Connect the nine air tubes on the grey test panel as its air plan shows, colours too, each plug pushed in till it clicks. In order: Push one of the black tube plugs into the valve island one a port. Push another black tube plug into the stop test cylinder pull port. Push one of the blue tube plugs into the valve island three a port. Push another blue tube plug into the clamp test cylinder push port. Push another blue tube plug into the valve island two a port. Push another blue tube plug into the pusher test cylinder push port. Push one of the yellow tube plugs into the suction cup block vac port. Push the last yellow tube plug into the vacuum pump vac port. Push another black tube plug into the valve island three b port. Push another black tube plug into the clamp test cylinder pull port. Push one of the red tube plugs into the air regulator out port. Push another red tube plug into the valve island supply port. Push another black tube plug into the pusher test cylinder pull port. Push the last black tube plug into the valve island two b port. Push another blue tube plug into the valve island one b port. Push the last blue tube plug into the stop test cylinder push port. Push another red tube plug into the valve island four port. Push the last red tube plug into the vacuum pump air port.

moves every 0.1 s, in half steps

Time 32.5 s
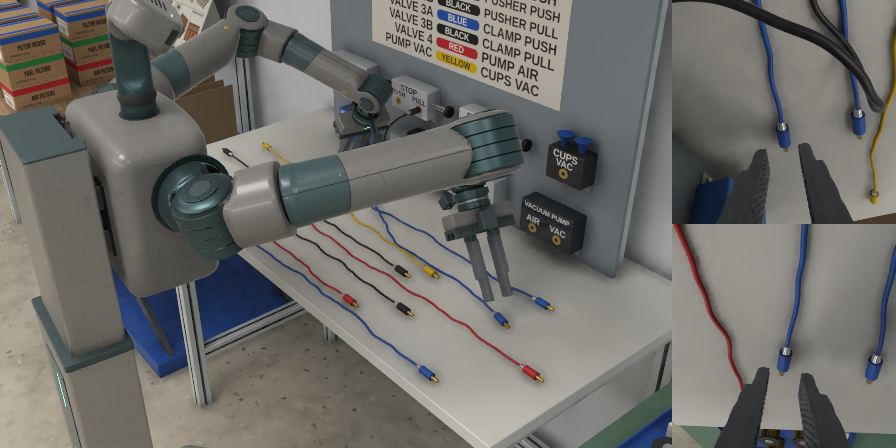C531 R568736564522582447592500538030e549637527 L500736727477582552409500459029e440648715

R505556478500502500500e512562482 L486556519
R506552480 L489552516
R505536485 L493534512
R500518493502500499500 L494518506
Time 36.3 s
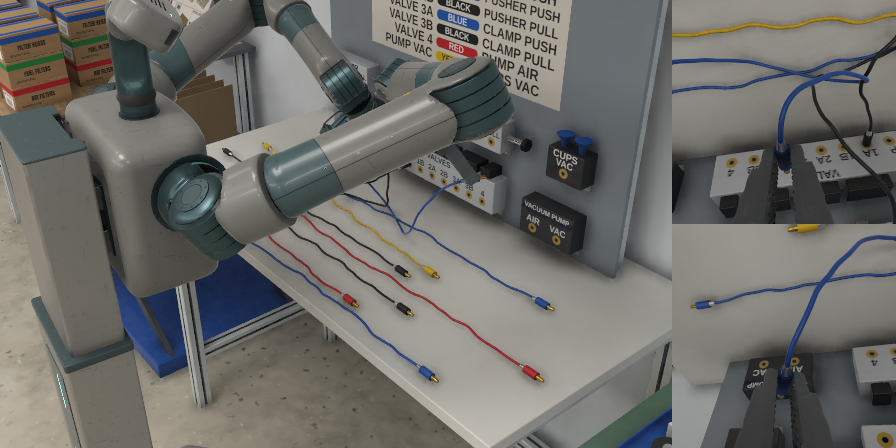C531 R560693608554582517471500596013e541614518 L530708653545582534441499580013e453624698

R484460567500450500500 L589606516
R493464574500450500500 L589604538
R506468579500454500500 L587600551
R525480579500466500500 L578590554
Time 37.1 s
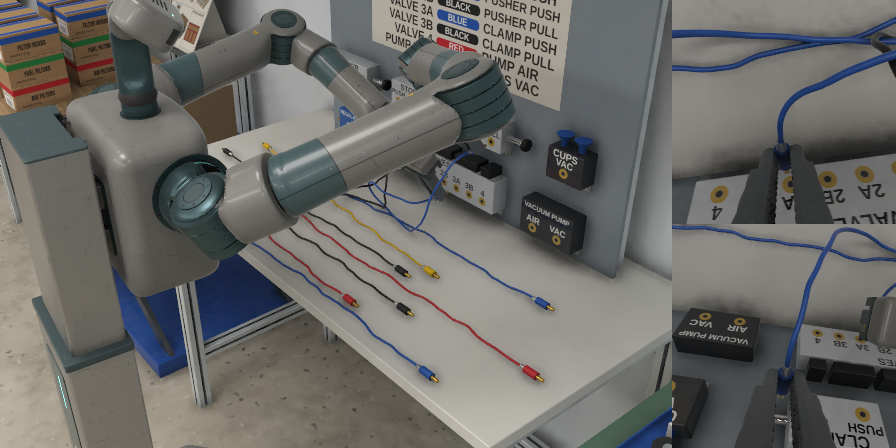C531 R565687628546582533441500581013e542616522 L552733663546582533441500581013e463646695

hold
hold
hold
hold
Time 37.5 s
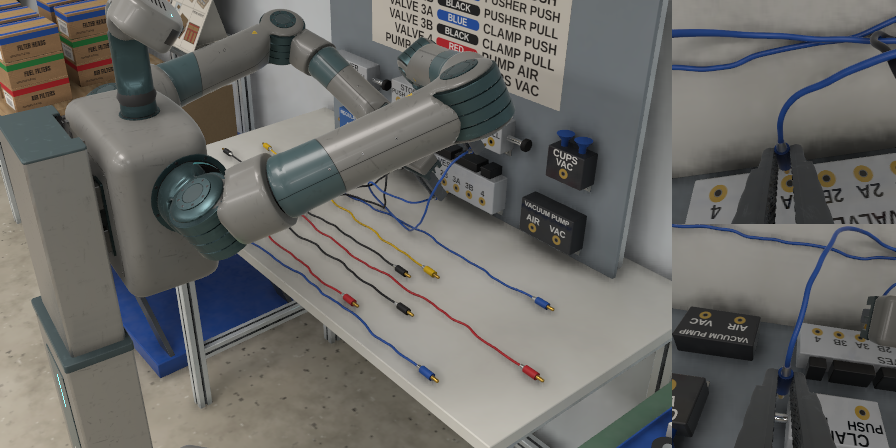C531 R565687628546582534441500581013e542616522 L552733663546582533441500581013e463646695

hold
L498498501
hold
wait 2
L509498511
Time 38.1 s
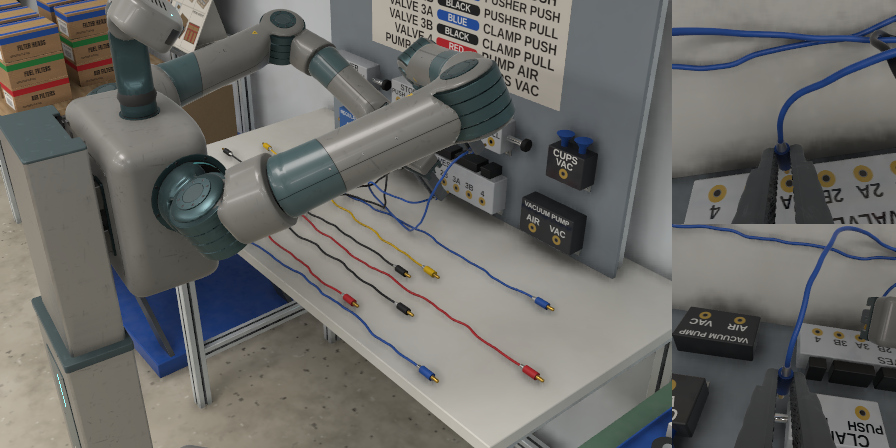C531 R565687628546582534441500581013e542616522 L552733664546582534441500581013e463646695

L521498518
L526498521
L525498520
L521496518
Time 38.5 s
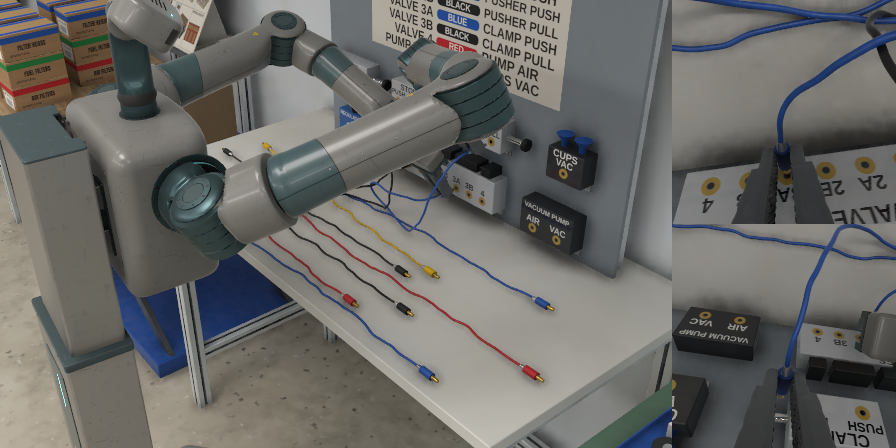C531 R565687628546582534441500581013e542616522 L556733667546582533441500581013e463647695

L521496518
L526496519
L531498525
L530498524
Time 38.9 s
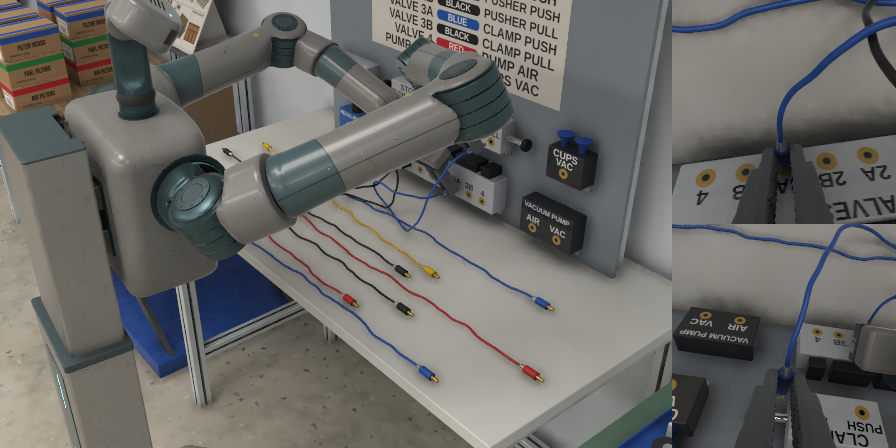C531 R564687628546582534441500581013e542616522 L559733669545583533441500581013e464647694

hold
L508500509
L497498502
L494498499
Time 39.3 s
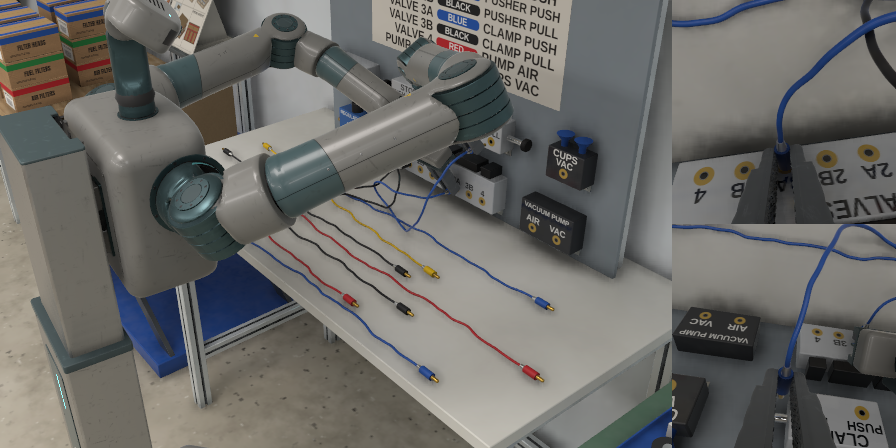C531 R565687628546582534441500581013e542616522 L560733669545583533441500581013e464648694

hold
hold
hold
hold
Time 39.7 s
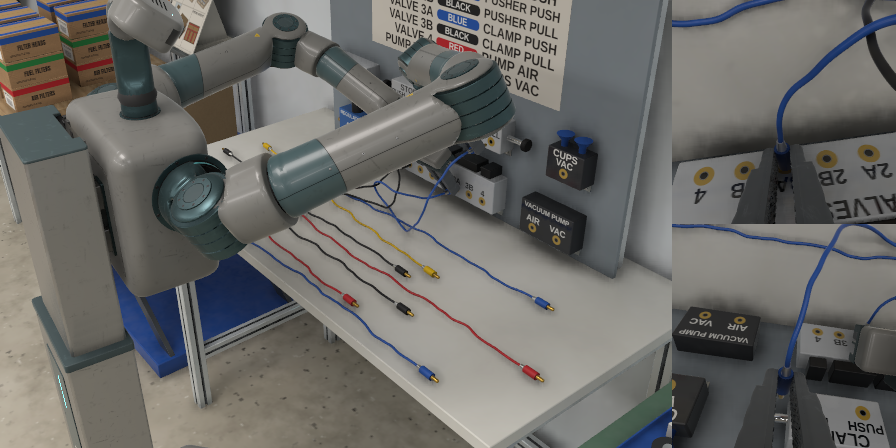C531 R565687628546582534441500581013e542616522 L560733669546582533441500581013e464648694

hold
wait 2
L496498500500500500511
hold
hold
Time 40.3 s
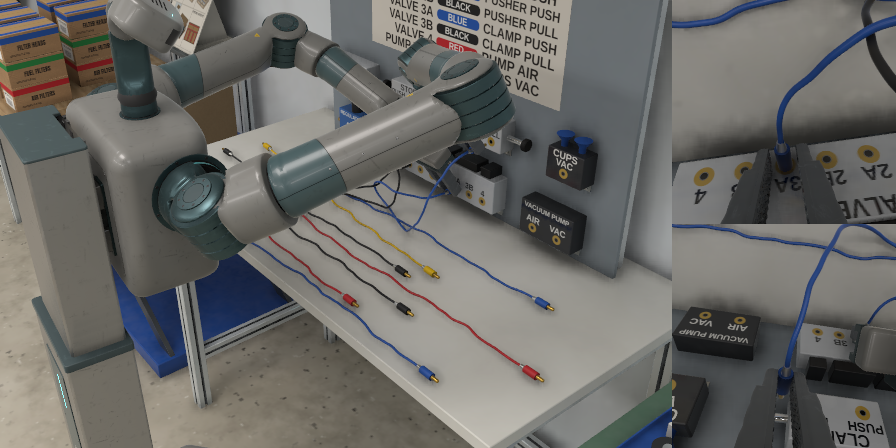C531 R565687628546582534441500581013e542616522 L560733669546582533441500581024e464648694

hold
hold
L486482490
L465460475500500500505
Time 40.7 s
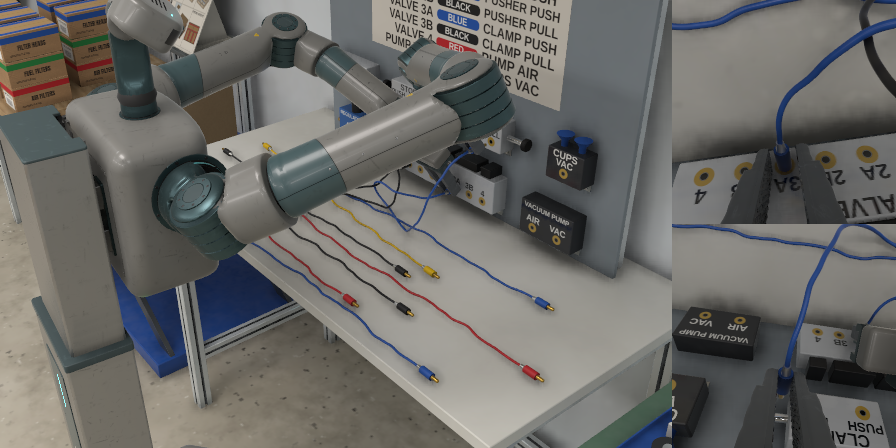C531 R565687628546582534441500581013e542616522 L559732669546582533441500581024e464647694

L443432460
L426414448e477432508
L418400443
L414396441
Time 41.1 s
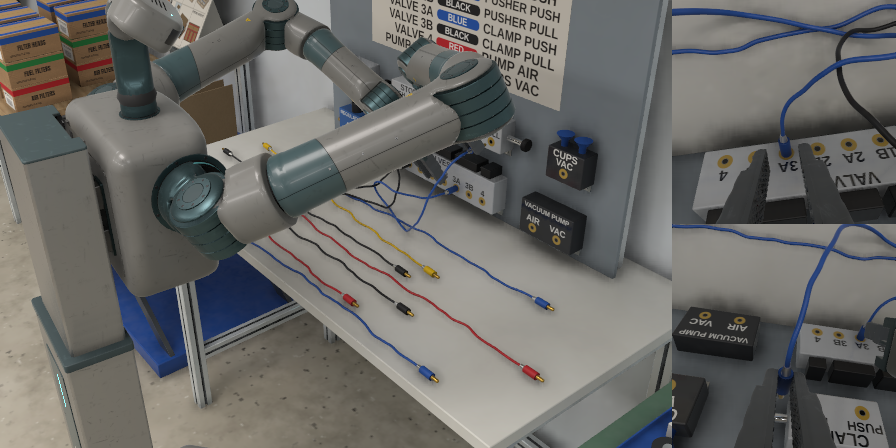C531 R565687628546582534441500581013e542616522 L548719661547582533441501581029e460638696

L414392444
L416390447
L418386453
L418382458
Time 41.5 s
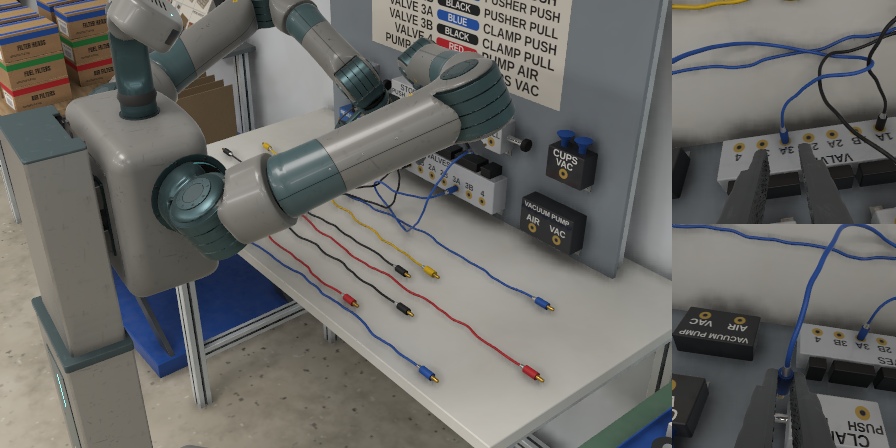C531 R565687628546582534441500581013e542616522 L536704654547582533441501581029e455625696

L421378465500496500500e457414492
L424374475500490500500e455412486
L431370490501480502500e456412480
L438366507499468503500e458414475
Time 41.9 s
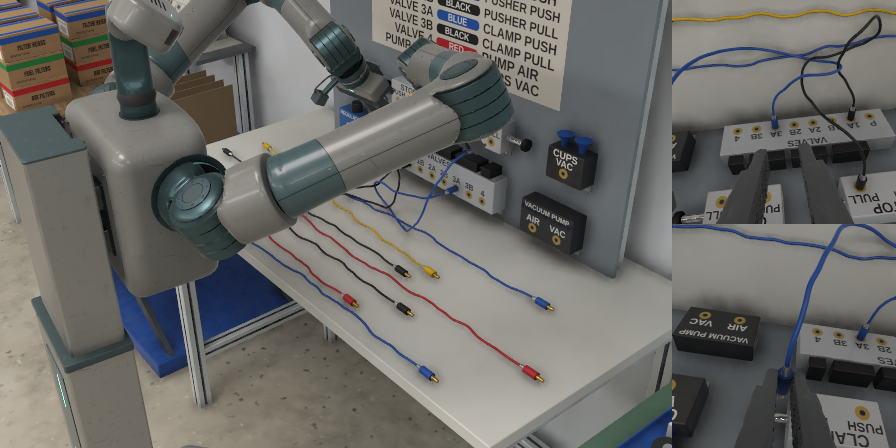C531 R565687628546582534441500581013e542616522 L523681649545582536437501577029e448610694

R496498505 L448368534499456503500
R494500513 L457376559498450501500
R487502525 L458408586500448500500
R482504535e497496540 L453454609500450500500
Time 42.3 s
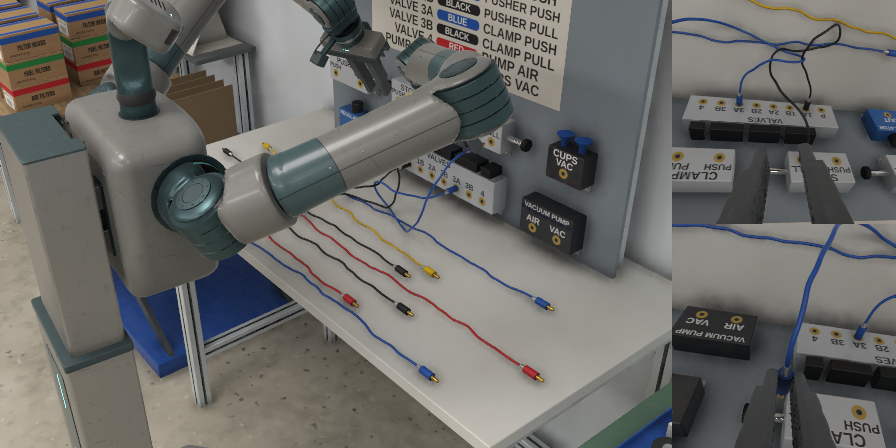C531 R564687630546582534441500581013e542616524 L516663659533582546418501558029e440599692

R476506540 L447506620501450502500
R470506543 L443548618501450502500
R466506543 L442578609501448502500e484540541
R462506541 L444594598502448499500e493548540
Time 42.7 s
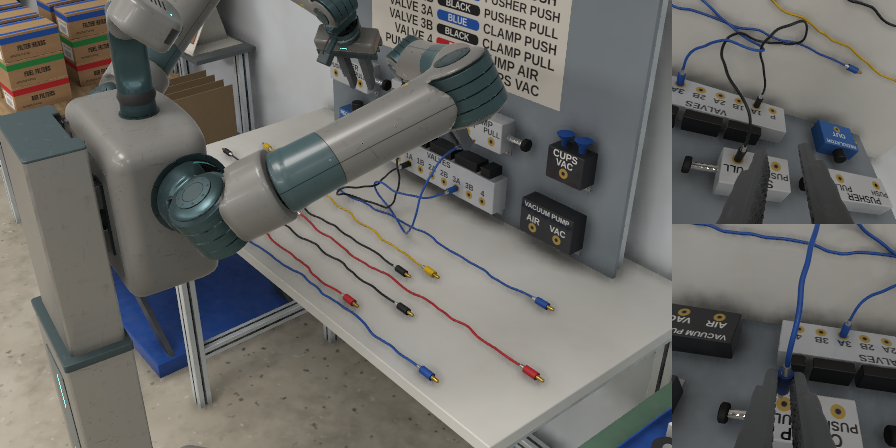C531 R560688637546582534441500581013e541615531 L508671678519582553406500533029e435602699

R458506539 L446604590502448499500e501554538
R456506535 L447610584502450499500e505560537
R457508537 L448614579500450500500
R458508539 L447616577500450500500
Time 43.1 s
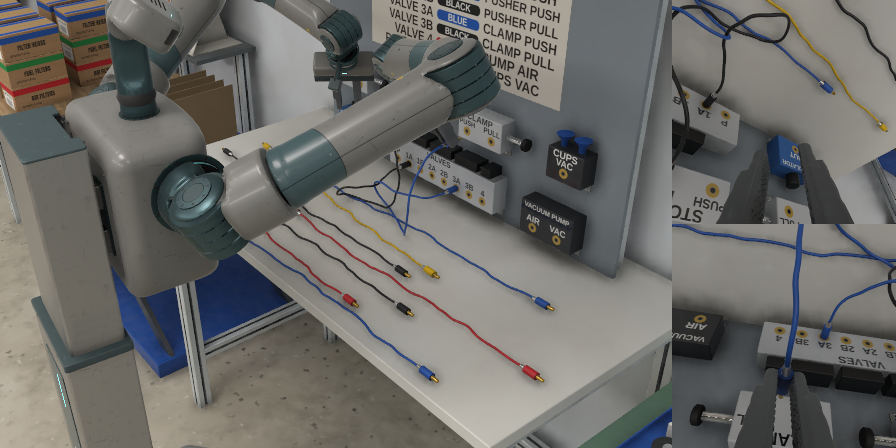C531 R553690643546582534441500581013e540614539 L500689691503582557400500505029e434611705

R465510542 L448616574500450500500
R474510545 L448614574501450502500
R489512545 L449614573501450502500
R503512546 L450614570500450500500e502574529
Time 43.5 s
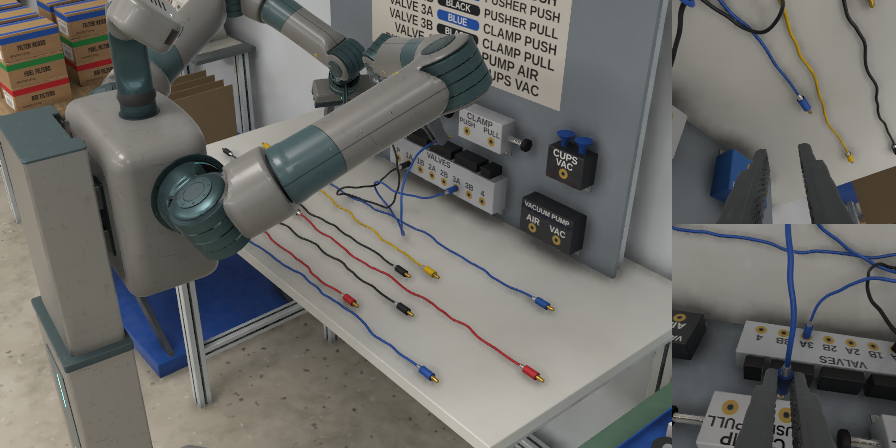C531 R550692650546582533441500581013e538615547 L493705702489582556402500480029e435623711

R517512541 L449616569502450499500
R523510535 L450618566502450499500
R525506527 L451614557502456499500
R523504521 L455608545500464500500
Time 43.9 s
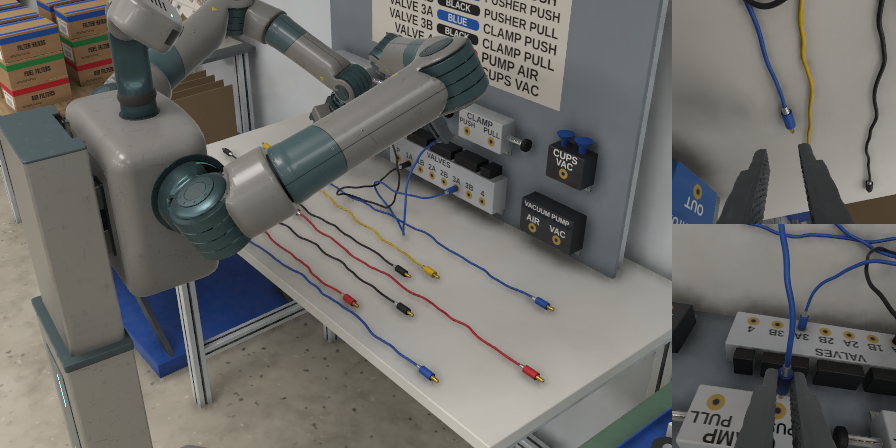C531 R553694657546582533441500581013e538618552 L484727715472582550413500452029e434635716

R518502512 L466582529500476500500
L478548514
R504498500 L491518504
hold
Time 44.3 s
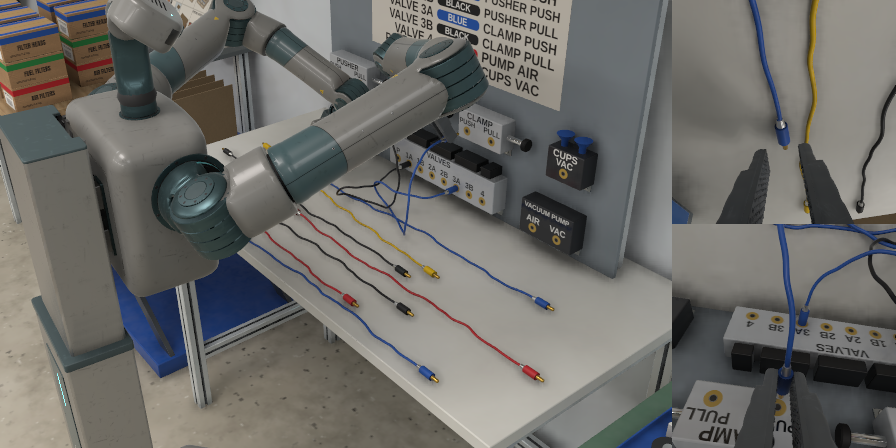C531 R555694658546582534441500581013e538619554 L481735718468582548417500445029e433642718

hold
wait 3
R498498497 L500498496
L501496494
hold
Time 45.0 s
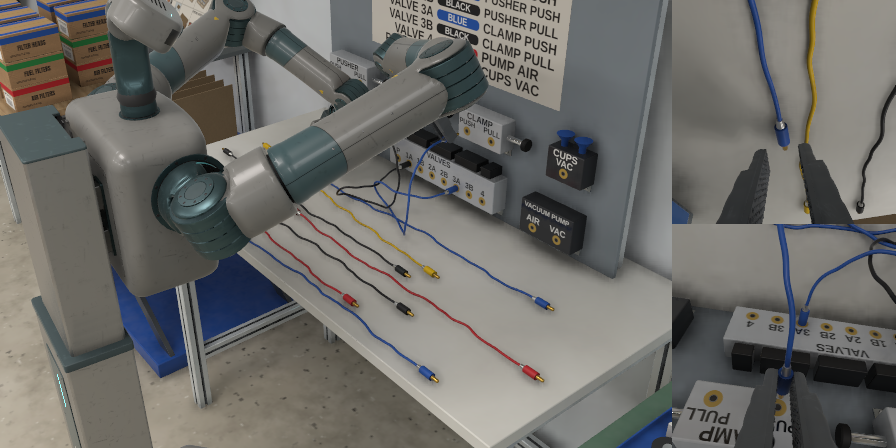C531 R555694658546582534441500581013e538619554 L481735717468582548417500445029e433642718

L500496496
hold
hold
R510498505499500503500e498502508
R522498512498500504500
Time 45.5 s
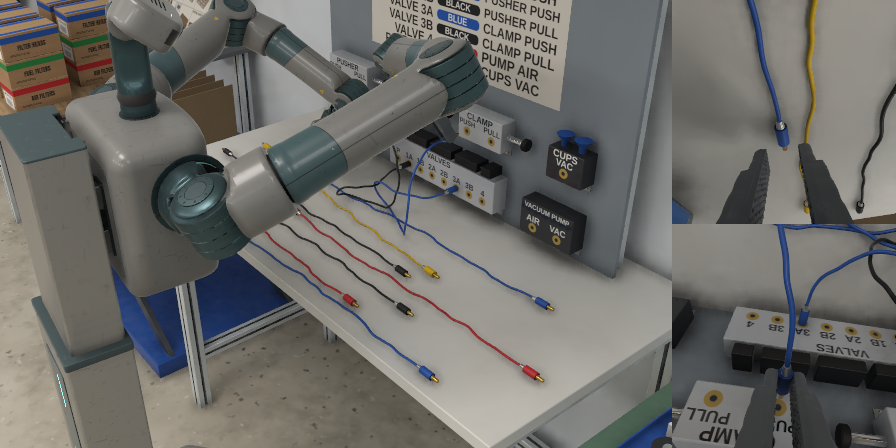C531 R555694659546582534441500581013e538619554 L481735717468582548417500445029e433642718

R530498517
R527498516
R521498515
R521496515
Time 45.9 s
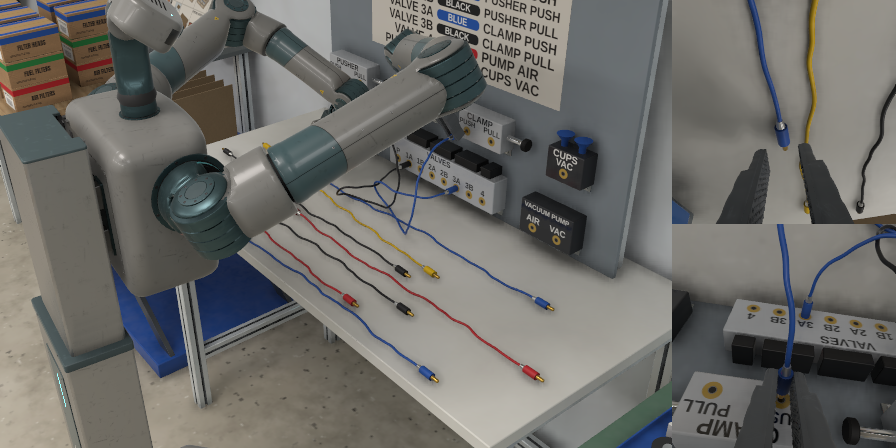C531 R560694661545583533441500581013e538620556 L481735717468582548417500445029e434642718

R526498519
R533498522
R532498520
R523498514
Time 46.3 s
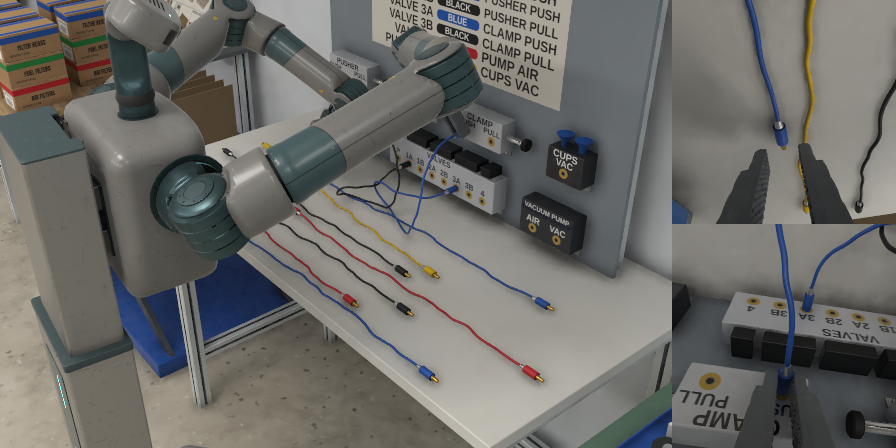C531 R563694664544584532441500581013e537622559 L481735717468582548417500445029e434642718

R508498502
R498498494
R496498493
hold
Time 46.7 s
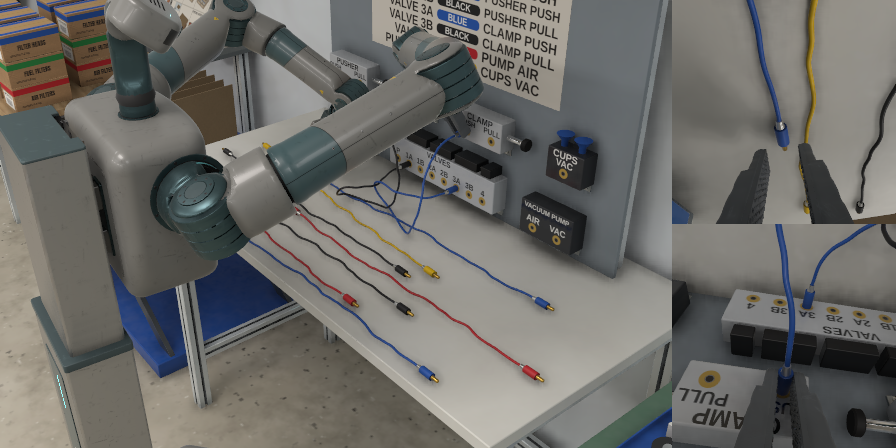C531 R563694664544583533441500581013e538622558 L481735717468582548417500445029e434642718

hold
hold
R497498495500500500512
hold
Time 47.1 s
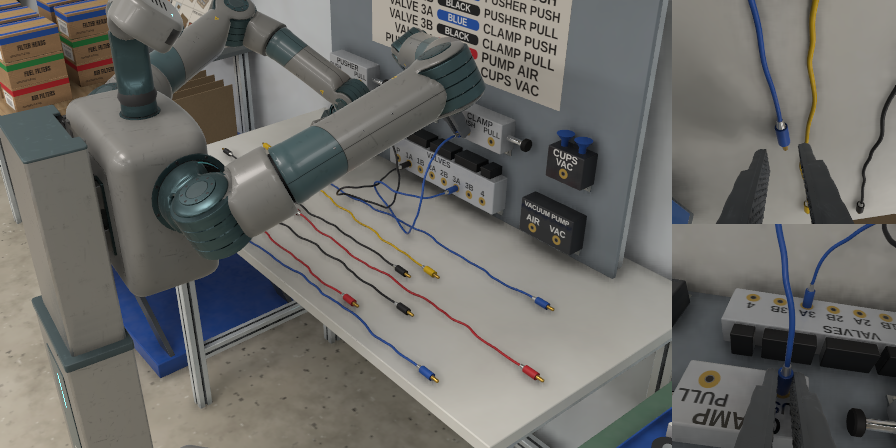C531 R563694664545583533441500581013e538622558 L481735717468582548417500445029e434642718

hold
hold
R497494495
R483474478
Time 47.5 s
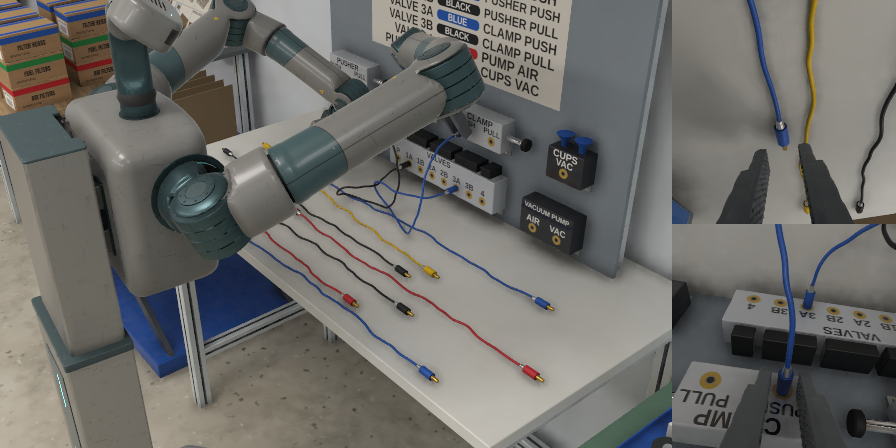C531 R563694664545583533441500581025e538622558 L481735717468582548417500445029e433642718

R475452457500502500505
R495446429500508500500
R528458411500518500500
R553486404500530500500
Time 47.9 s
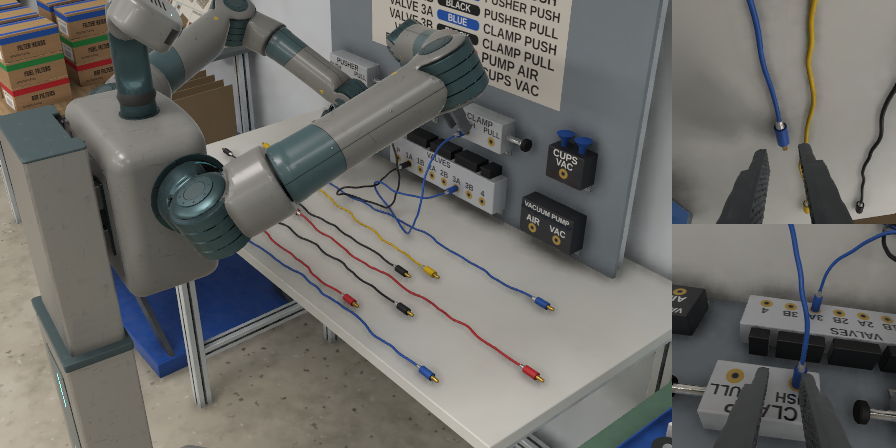C531 R562687655546583531444500583030e538617550 L481735717468582548417500445029e433642718

R562510408500540500500e509498463
R557530411500546500500e508504478
R551538413499550498500
R542542411499552498500
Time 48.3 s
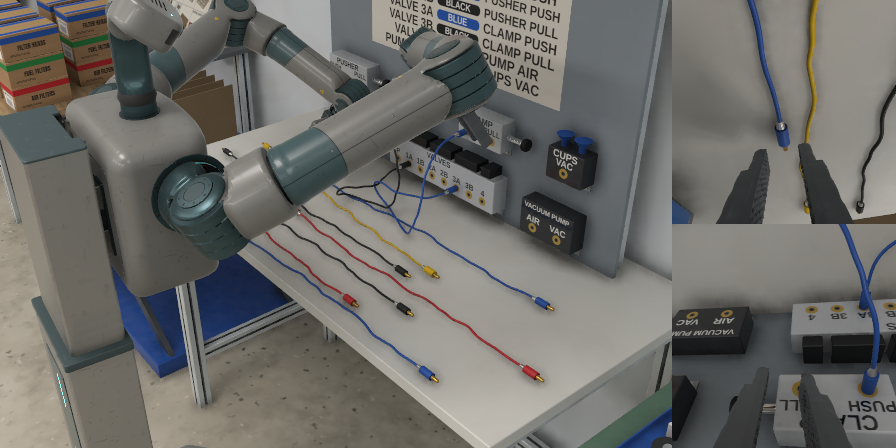C531 R571690642551583522462500592030e540616544 L481735717468582548417500445029e434642718

R537544410499552498500
R535548406500552500500
R530550407500552500500
R528552406499552498500
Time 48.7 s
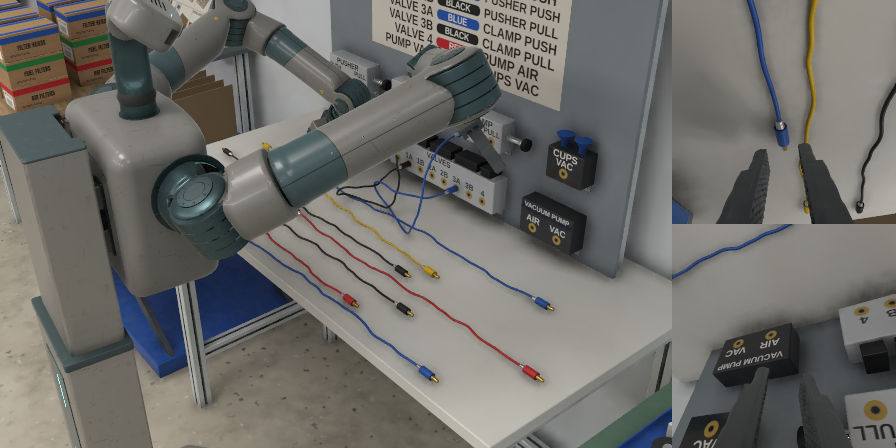C531 R578698626556583504493500600030e541619541 L481735717468582548417500445029e433642718

R524550408499552498500
R523552407499552498500
R521552408500550500500e512526492
R521552408500550500500
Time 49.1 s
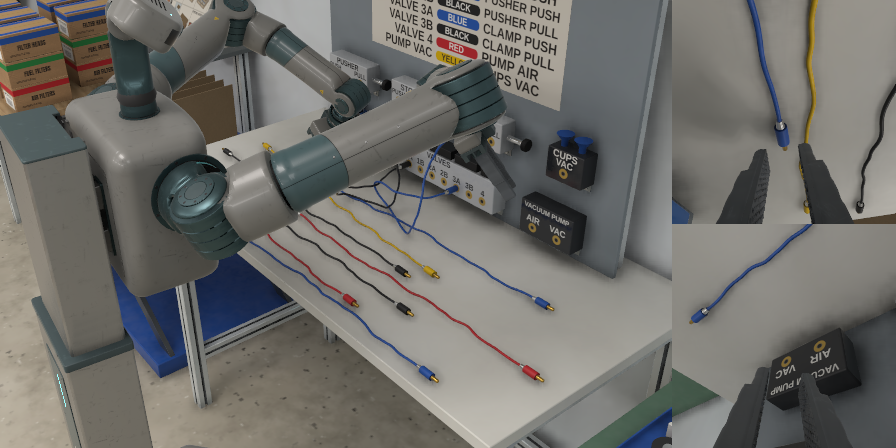C531 R582707612555583488522500598030e543623539 L481735717468582548417500445029e433642718

R520552409499550498500
R520552409499552498500
R518554410499552498500
R518552410500552500500
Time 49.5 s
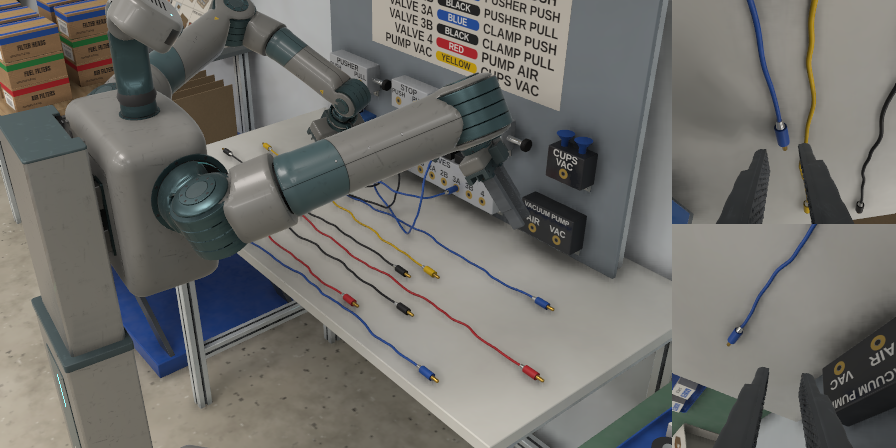C531 R585716597550582472548500588030e545627537 L481735717468582548417500445029e433642718

R516554411500550500500
R516558414500550500500
R513562418499550498500
R512572426499544498500
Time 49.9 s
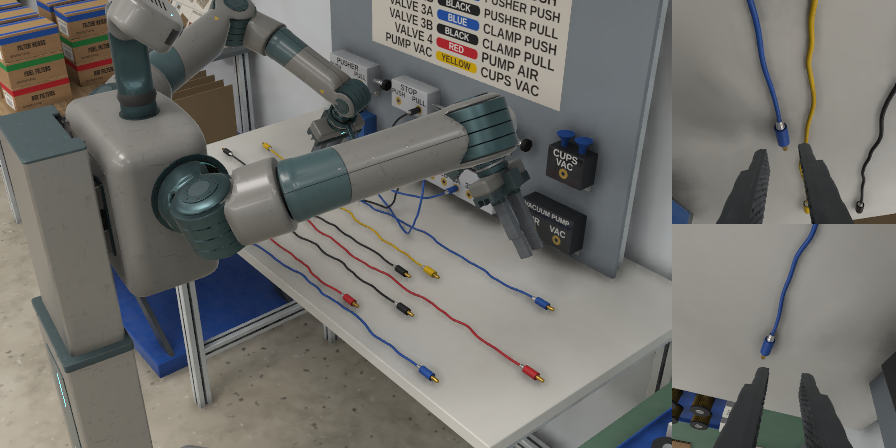C531 R588725583540582460571500570030e548634534 L481735717468582548417500445029e433642718

R510572439499536498500
R506554458500524500500
R504530476
hold
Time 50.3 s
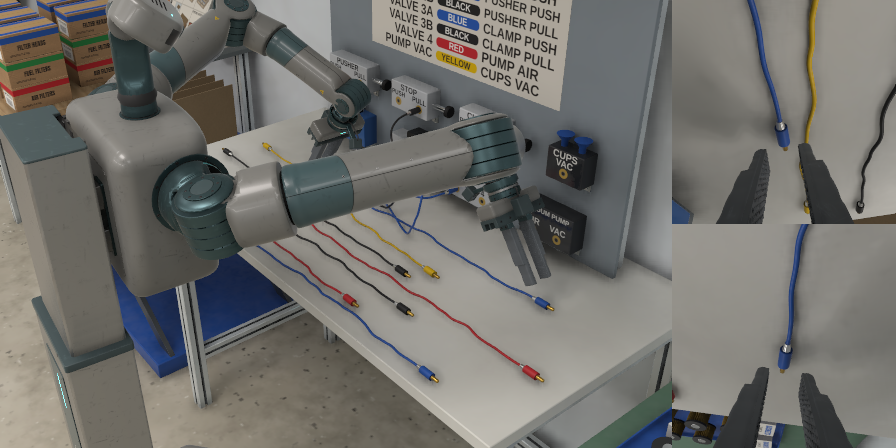C531 R590735576533582453582500558030e549641533 L481735717468582548417500445029e433642718

hold
hold
hold
R503522493499498498500e504528500 L494522506
R507542488499496498500e508550495 L490544514502498499500
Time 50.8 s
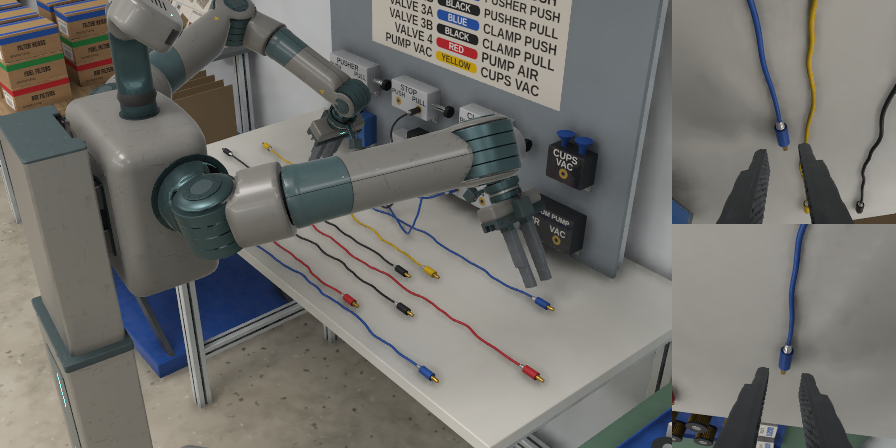C531 R590736575533582453582500558030e550642532 L481736717468582548417500445029e434642718

R508556483e508552490 L486558519
R509552485 L488552518
R507534488 L490536511
R503518493
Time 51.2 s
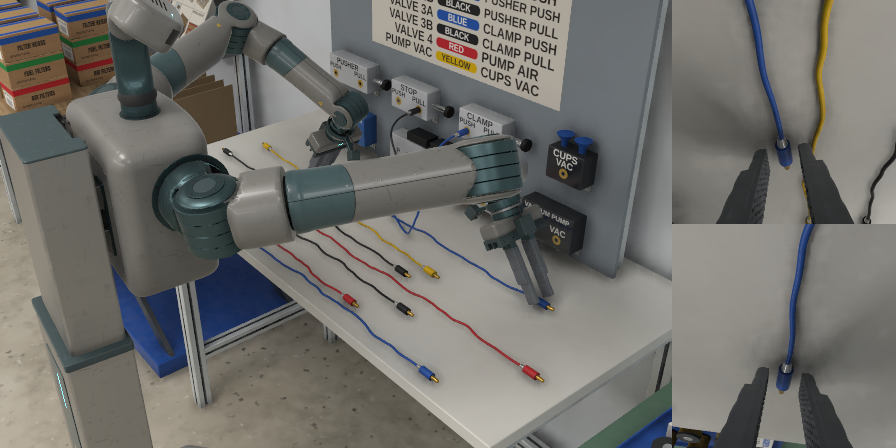C531 R592744573534582453581500559030e551649531 L479744720468582548417500444029e433647719

hold
hold
hold
R499500498500500500470 L499500498500500500470
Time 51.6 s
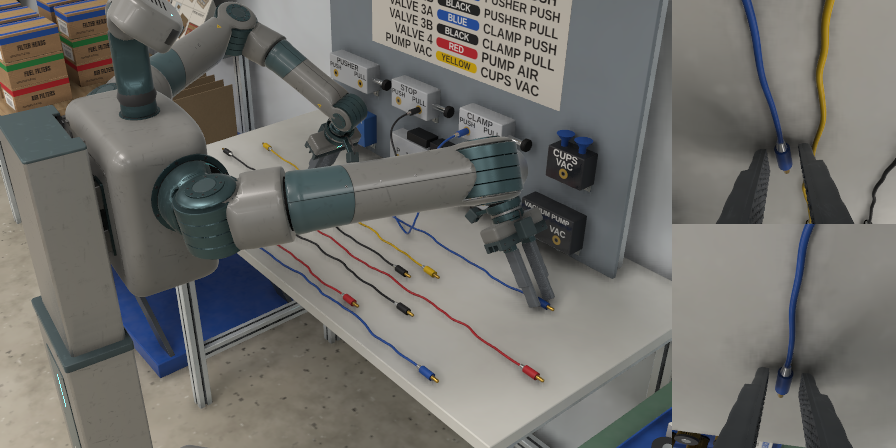C531 R592745573534582453581500559030e551649531 L479745720468582548417500444029e433648719

hold
hold
R496498498
hold
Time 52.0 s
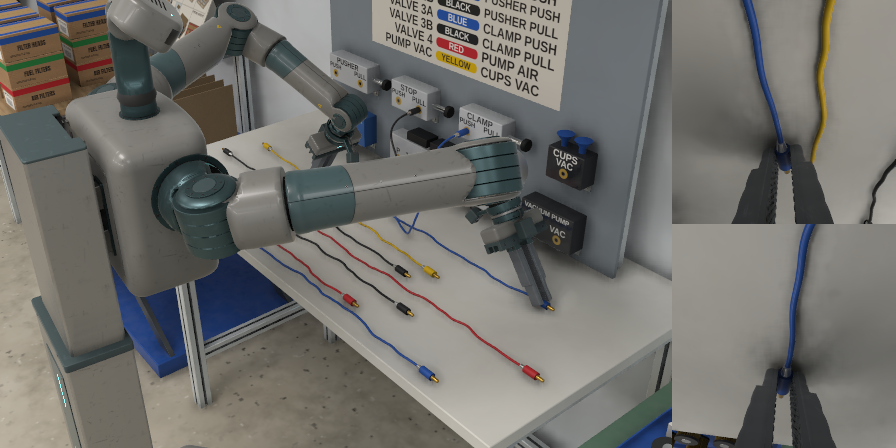C531 R592745573534582453581500559013e551650531 L479745720468582548417500444013e433648719

hold
hold
hold
R485468491 L486470490
R470438479 L473444480
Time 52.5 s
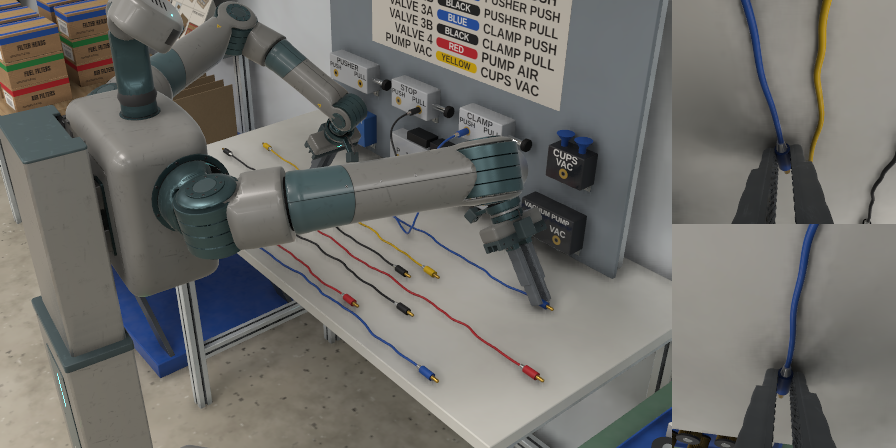C531 R592745572534582453581500559013e551649530 L479745720468582548417500444013e433648719

R445414462 L453418464e467446507
R423408447 L434410450e460444509
R405424433 L418422436e459446507
R393442426 L408438428
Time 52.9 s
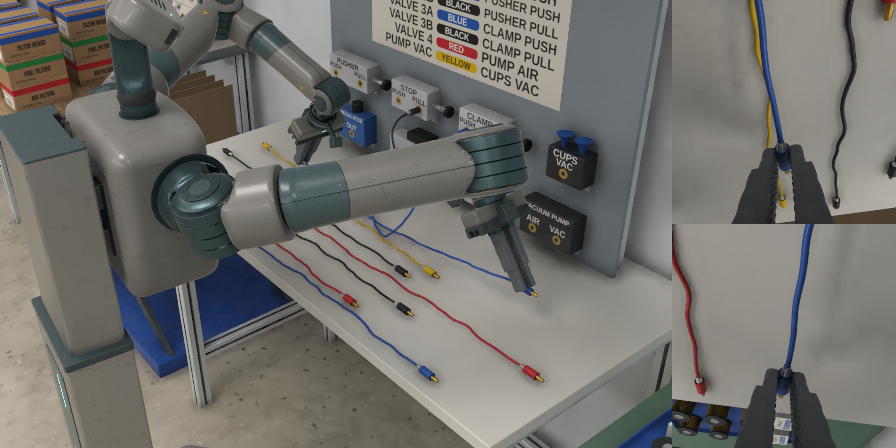C531 R579730564535582454580499559013e550639520 L468731711469582548417501445013e426639721

R385460422 L401456424
R384468420 L396466420
R383470418e488480437 L395468418
R384466420e485476440 L396464420
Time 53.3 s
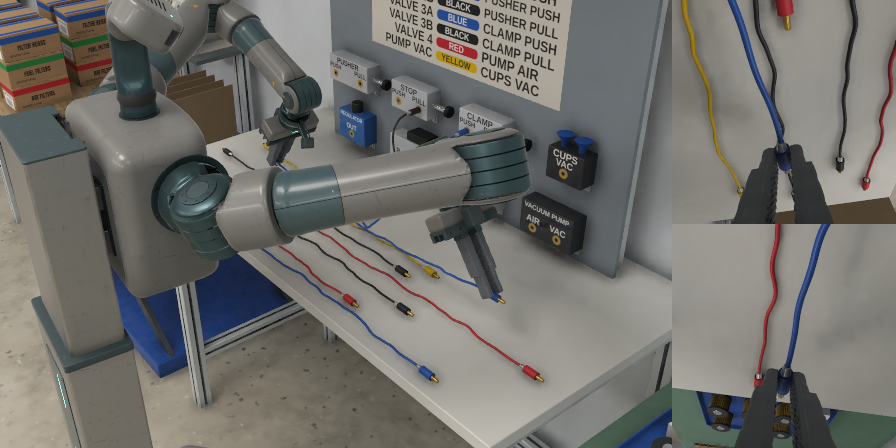C531 R561725552535582454580499559013e548635507 L452725699469582549417501445013e421635722

R398448430e483468447 L411446431
R419428448e480458454 L432430446
R450412485498500501500e481448479 L468422468
R475404521498496501500e483442511 L501424490498502501500
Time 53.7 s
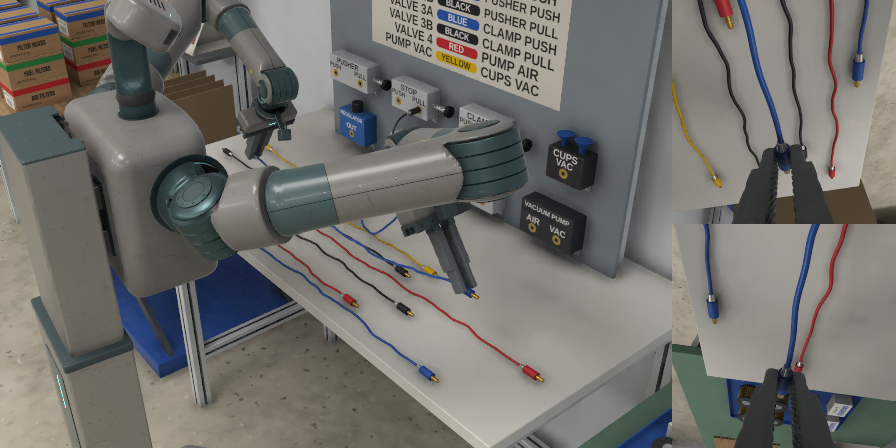C531 R549714545535582454580499560013e544629499 L443715691469582548417501445013e417628721

R490398559498484501500e484436539 L528430513498512501500
R493394585498470501500e484432553 L539438532500522500500
R486396604500458500500e475416568 L539450542500532500500
R478402614500450500500e466406577 L534460549503536501500
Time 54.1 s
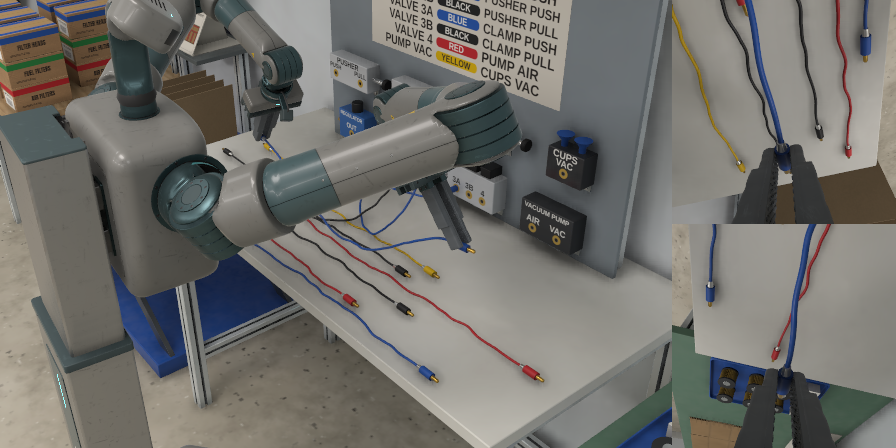C531 R548698558541582460570500572013e541618506 L449705695474582551411500455013e413622721

R472408618500448500500e463410579 L530472554502538499500
R468414623500448500500e466428577 L527480556502540499500
R466418624502448499500e470444572 L528488558500540500500
R464422628502448499500e473452572 L526492559500540500500
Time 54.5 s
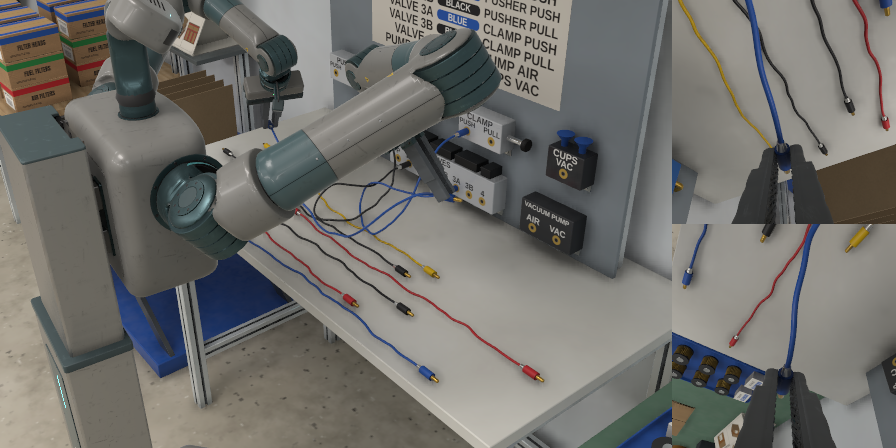C531 R543685575550582471549500587013e536604518 L453702703485582555404500473013e405623723

R459428629502448499500e473460572 L525494560502540499500
R456436631500448500500e473466577 L524496559502540499500
R449450635500448500500e477476582 L522496557502540499500
R447464639500448500500e480484587 L522494557502540499500
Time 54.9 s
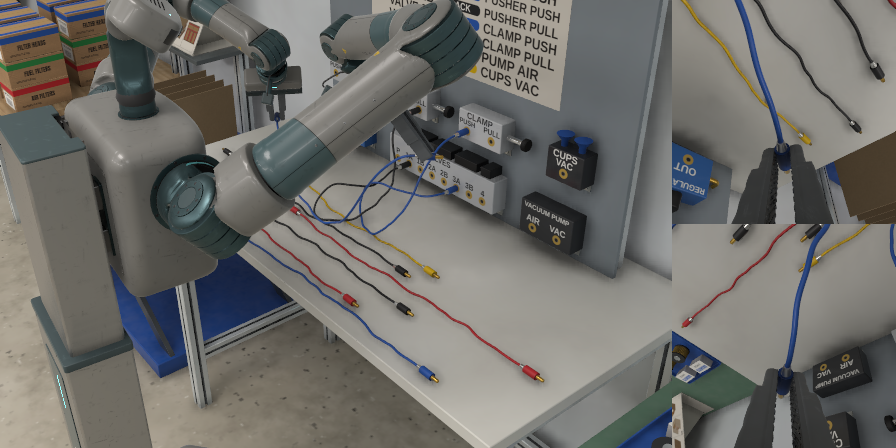C531 R536674600557582489519500598013e531598530 L458702714499582557400500497013e395626726

R442484639503448501500e481498593 L522492557502540499500
R437504638503448501500e484506594 L522490557502540499500
R434524633503448501500 L522488557502540499500
R432542627503448501500 L524486556500540500500
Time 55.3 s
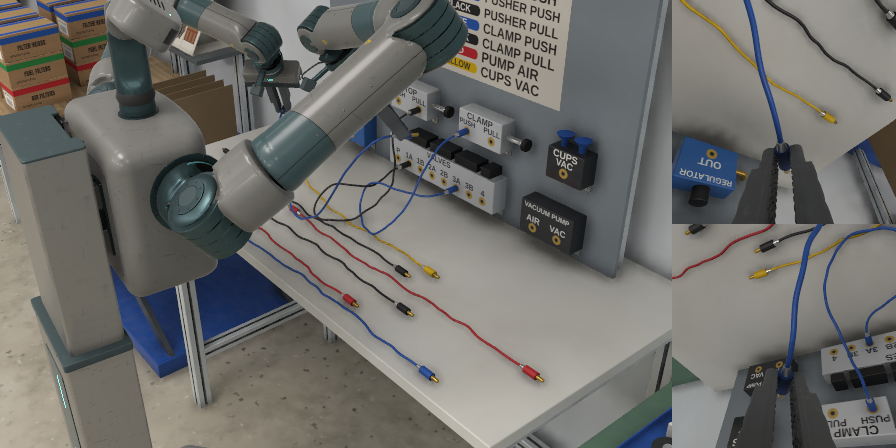C531 R526675622557582505490500600013e528597545 L461701724511582556402500520013e383630728

R434560623503448501500e507556593 L523486554500540500500
R440574617501448502500e511568591 L523484554500540500500
R452586614500448500500 L522482552502540499500
R467594612502448499500 L522478552502540499500
